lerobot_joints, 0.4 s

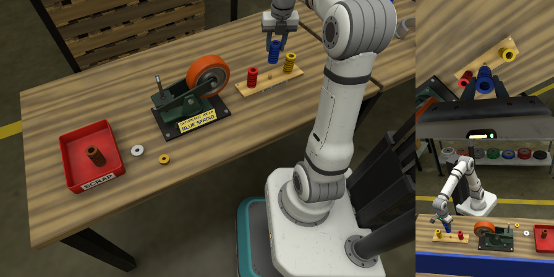R joints 81 12 95 0 73 -169, 134 -475 161, 0 0 -100, -100 3 0, 38. Torso joints 302. Base. Camera 320 321 741, 6 -57 -82, -100 -3 -6
{"j1.pos": 81.0, "j2.pos": 11.5, "j3.pos": 95.4, "j4.pos": -0.2, "j5.pos": 73.3, "j6.pos": -169.2, "grip.pos": 34, "t1.pos": 301.7, "forward.pos": 0.0, "left.pos": 0.0, "turn_left.pos": 0.0}

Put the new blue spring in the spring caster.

{"j1.pos": 79.4, "j2.pos": 9.8, "j3.pos": 90.3, "j4.pos": -0.3, "j5.pos": 79.8, "j6.pos": -169.1, "grip.pos": 26, "t1.pos": 301.8, "forward.pos": 0.2, "left.pos": 0.0, "turn_left.pos": 0.0}
